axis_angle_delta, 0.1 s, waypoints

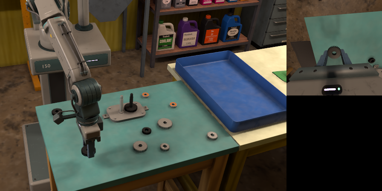R 691 -3 864, 0 0 -100, -100 -7 0, 42. Base. Camera 1511 -169 1676, -75 31 -58, 34 94 7

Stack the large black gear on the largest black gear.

position: -3.7 3.7 8.1; rotation: -0.31 -0.41 0.86 0.6; gripper: 3.2
base: -0.1 0.0 0.0
